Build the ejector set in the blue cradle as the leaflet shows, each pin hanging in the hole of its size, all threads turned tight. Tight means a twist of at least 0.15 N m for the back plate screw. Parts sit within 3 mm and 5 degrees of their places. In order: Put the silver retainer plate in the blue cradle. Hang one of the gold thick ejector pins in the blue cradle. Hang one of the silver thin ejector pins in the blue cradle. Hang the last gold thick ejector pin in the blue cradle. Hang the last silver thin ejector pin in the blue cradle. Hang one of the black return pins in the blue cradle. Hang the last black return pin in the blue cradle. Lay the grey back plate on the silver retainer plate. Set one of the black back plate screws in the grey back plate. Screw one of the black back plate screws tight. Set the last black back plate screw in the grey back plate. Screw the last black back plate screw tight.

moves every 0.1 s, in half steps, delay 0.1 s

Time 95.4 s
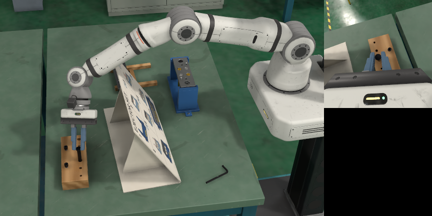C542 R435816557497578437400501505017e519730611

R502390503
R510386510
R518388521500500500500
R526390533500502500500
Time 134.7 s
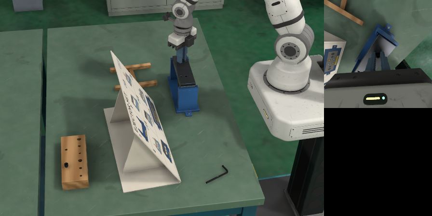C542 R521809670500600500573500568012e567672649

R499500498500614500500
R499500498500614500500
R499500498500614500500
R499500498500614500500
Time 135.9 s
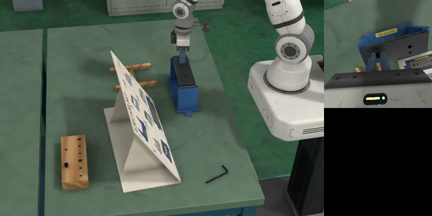C542 R521809670500600500487500401012e567672650

R495500504501614502500
R495500504501614502500
R495500504500614500500
R495500504503614500500
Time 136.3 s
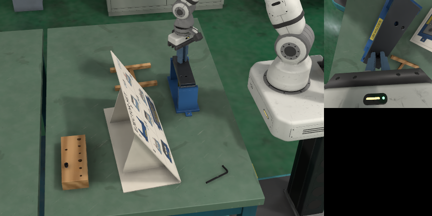C542 R521809669500600500419500442012e567672650

R498500504503614500500
R498498504503614500500
R498498504501614502500
R498500504501614502500
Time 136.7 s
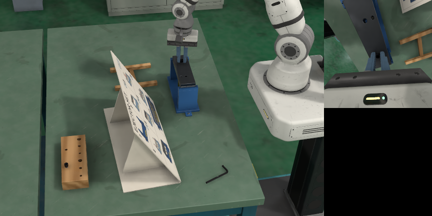C542 R521809669500600500402500520012e567672650

R500500503503614500500
R500500503502614499500
R500500503502614499500
R500498503500614500500
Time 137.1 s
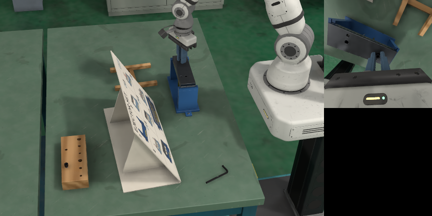C542 R521809669500600500448500585012e567672650

R501498502501606502500
R501498502503570500500
hold
hold
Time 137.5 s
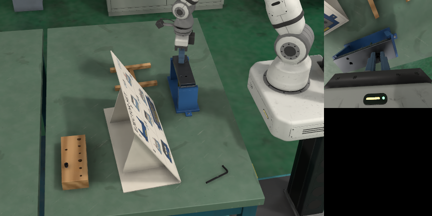C542 R521809670499600500515500599012e567672650

R500498500500500500500
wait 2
R500498500500500500510
R500498500500500500506
hold
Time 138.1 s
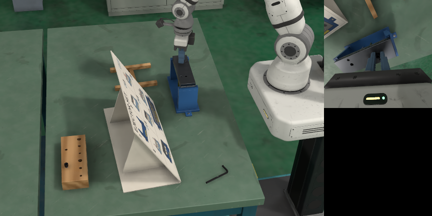C542 R521809670500600500517500599012e567672650

hold
R501500502500492500500
R501500502500454500500
R500500500500412500500
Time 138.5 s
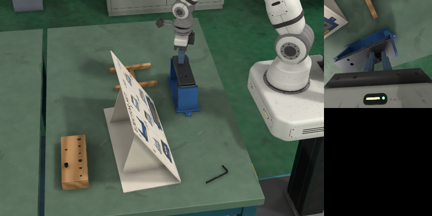C542 R521809670500600500515500599018e567672649

R500500500500390500500
R500500500499386498500
R502500499499386498500
R500500500498386501500
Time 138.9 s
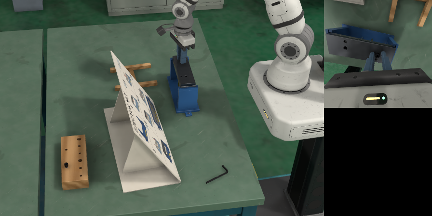C542 R521809670500600500447500585018e567672650

R500500500498386501500
R500500500500386500500
R500500500500386500500
R500500500500386500500
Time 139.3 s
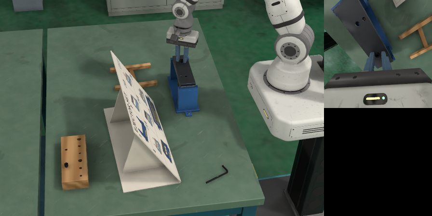C542 R521809670500600500402500519018e567672650

R500500500500386500500
R500500500500386500500
R500500500499386498500
R500498500499386498500
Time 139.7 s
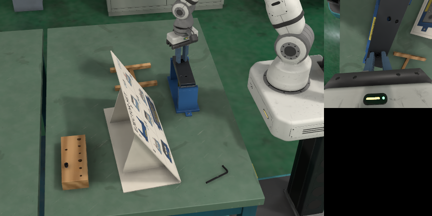C542 R521809670499600500419500441018e567672650

R500498500500386500500
R500500500500386500500
R502500499500386500500
R500500500500386500500
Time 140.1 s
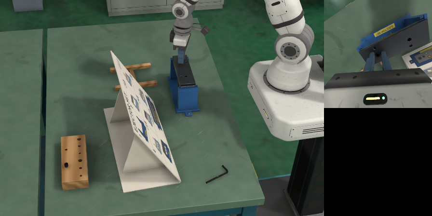C542 R521809670500600500488500401018e567672650

R500500500498386501500
R500500500500386500500
R501500502500386500500
R500498500500386500500
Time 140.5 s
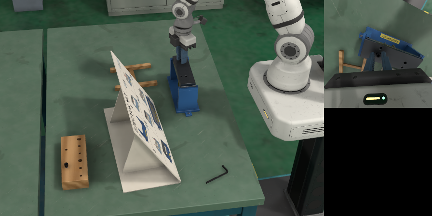C542 R521809670500600500565500424018e567672650

R500498500500386500500
R500500500500386500500
R500500500500386500500
R500500500500386500500
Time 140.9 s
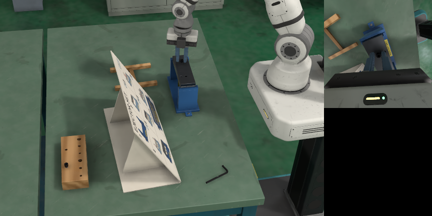C542 R521809670500600500600500496018e567672650

R500500500500386500500
R502500499499394498500
R500500500499432498500
R500500500500474500500
